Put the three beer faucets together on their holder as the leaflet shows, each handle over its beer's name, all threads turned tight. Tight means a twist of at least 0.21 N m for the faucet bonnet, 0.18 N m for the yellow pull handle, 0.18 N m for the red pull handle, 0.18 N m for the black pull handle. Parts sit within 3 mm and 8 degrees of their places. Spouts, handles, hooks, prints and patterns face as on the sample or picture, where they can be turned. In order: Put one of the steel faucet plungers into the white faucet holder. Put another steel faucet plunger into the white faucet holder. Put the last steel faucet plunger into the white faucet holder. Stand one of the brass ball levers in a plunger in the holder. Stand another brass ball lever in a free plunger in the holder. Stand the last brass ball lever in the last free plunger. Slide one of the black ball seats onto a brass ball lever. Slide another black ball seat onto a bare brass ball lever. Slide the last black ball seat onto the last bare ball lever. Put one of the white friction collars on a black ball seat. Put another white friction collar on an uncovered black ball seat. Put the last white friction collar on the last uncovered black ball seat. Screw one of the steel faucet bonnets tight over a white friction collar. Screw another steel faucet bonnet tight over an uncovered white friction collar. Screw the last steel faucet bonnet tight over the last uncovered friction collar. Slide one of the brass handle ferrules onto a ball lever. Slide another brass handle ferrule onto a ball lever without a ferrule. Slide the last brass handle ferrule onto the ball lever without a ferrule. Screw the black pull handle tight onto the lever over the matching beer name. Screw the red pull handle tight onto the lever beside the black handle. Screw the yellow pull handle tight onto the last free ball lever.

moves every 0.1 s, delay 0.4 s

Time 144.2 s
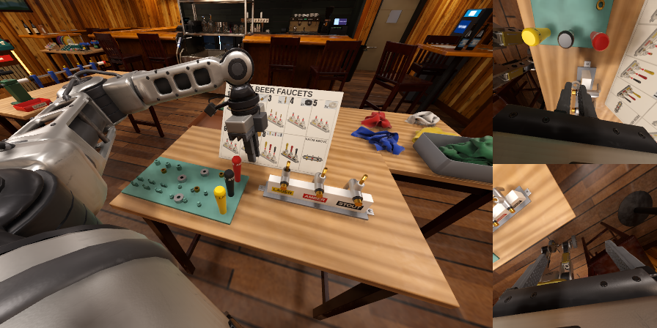C542 R606538256500600500582500443110e619511191 L509572334518598491545500589014e429532330 E534542

L514503501501501500500
L505504501
L502504500
L500503500
hold
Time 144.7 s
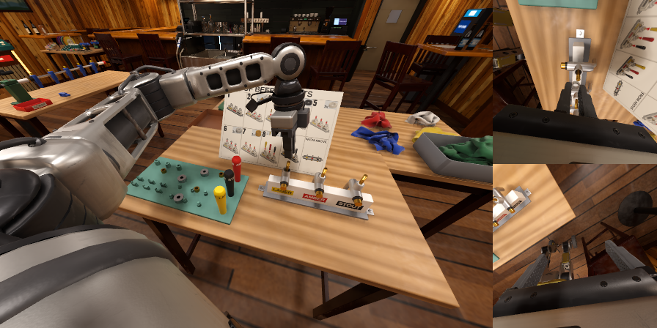C542 R606539256500600500582500443110e619511191 L531570336518598490546500589014e451532335 E534542

hold
hold
hold
hold
hold
